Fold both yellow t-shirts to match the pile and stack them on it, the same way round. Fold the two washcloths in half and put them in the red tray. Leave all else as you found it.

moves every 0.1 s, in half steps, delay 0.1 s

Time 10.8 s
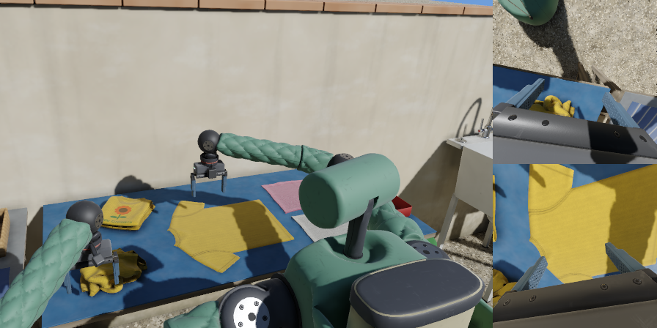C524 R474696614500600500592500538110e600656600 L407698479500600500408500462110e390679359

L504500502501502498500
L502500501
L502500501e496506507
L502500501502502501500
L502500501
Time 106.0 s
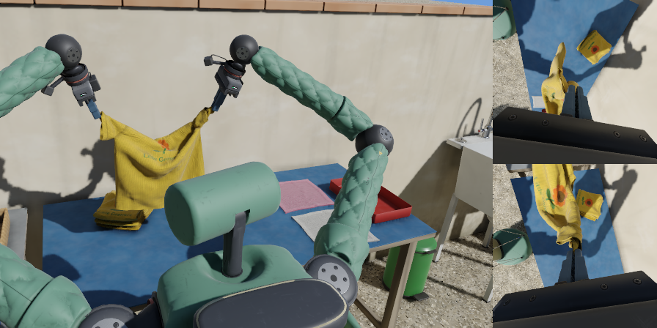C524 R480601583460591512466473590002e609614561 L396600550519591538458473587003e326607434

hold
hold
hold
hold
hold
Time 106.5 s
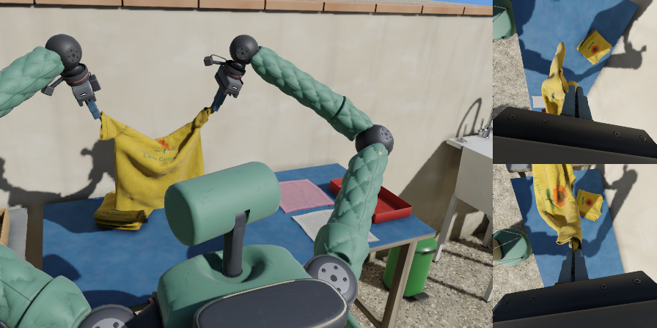C524 R480601583460591512466473590002e609614561 L396600550519591538458473586003e326607434

hold
hold
hold
B500499500
B500493500
B499483501
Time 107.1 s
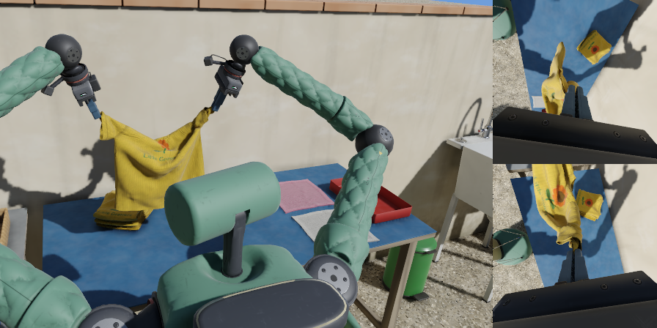C524 R480601583460591512466473590002e610614561 L396601550519591538458473586003e326607434

B499471501
B498461500
B498453500
B498446501
B498441501
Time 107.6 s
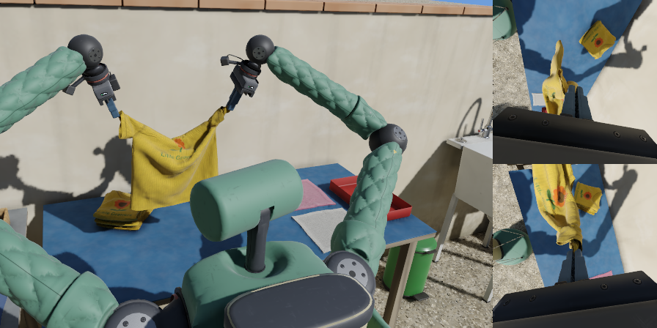C524 R495601589460591512466473590002e625614566 L411600556519591538458473586003e342606440

B497439500
B497437500
B497439501
B498442500
B498448500
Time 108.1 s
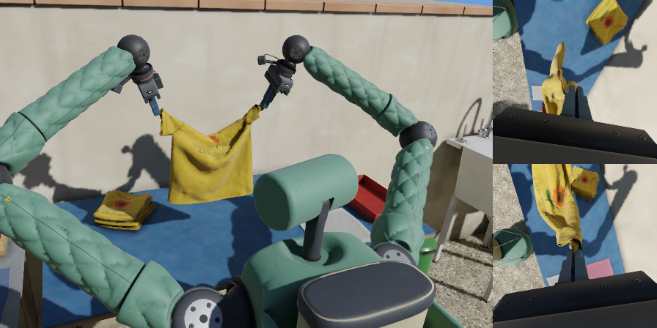C524 R523600599460591512466473590002e653614577 L440600566518591538458473586003e371607449

B498457500
B498466500
B499475500
B500488500
hold
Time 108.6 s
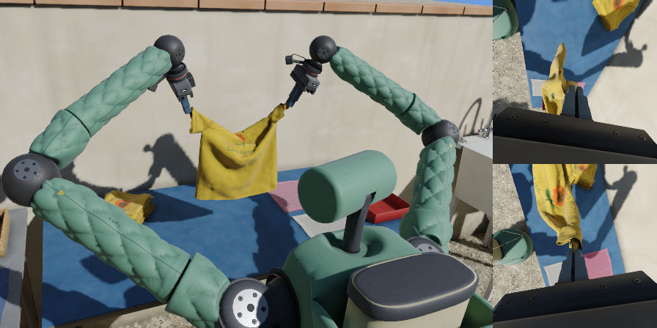C524 R544601607459591512466473590002e672614585 L460600574518591538458473586003e390607456

hold
hold
hold
hold
hold
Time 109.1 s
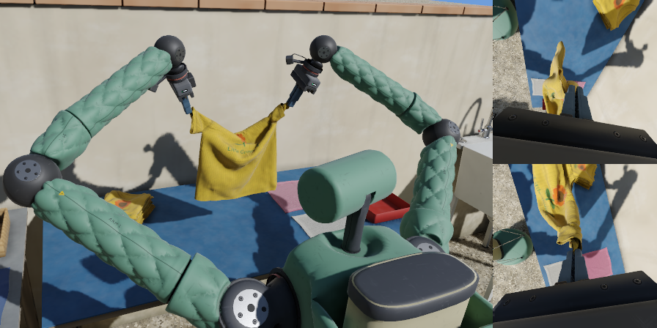C524 R544600607460591512466473590002e674614585 L460601574519591538458473586003e391607457

hold
hold
hold
hold
hold
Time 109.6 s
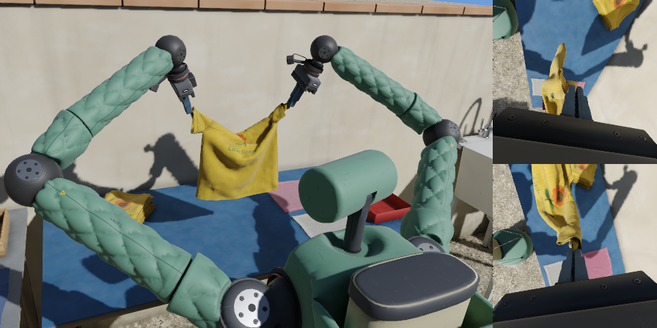C524 R544601607460591512466473590002e674614585 L460601574518591538458473586003e391607457

hold
hold
hold
R500496504503496499500 L496496503501504503500
R498496512505490498500 L491496509503510504500
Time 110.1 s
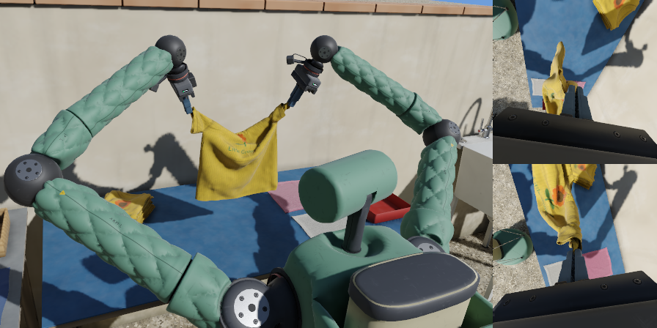C524 R544601607460591512466473590002e674614585 L460600574518591538458473586003e391607457

R493496526508484498500 L482496517504518509500
R489496537511478497500 L474496527505524512500
R487494545514472496500 L469494533506528514500
R488494548516470495500 L468494535509530514500e506508531
R489494546516470495500e467504514 L469494533509530514500e507506529
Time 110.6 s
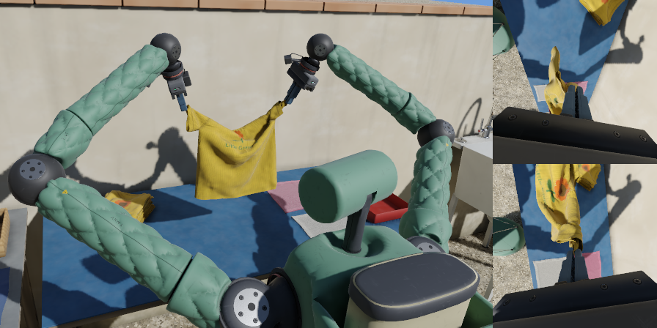C524 R542600615460591512451468581002e669615588 L455600580518591538475467591003e392609461

R489494542516470495500e470504514 L470494531508530515500
R491492543516470495500e467506514 L471494532508530515500
R489494546516470495500e465508515 L472494535506530514500
R488498548515472497500e466512516 L471496537506530514500
R489498546515472497500e466510516 L471496537506530514500
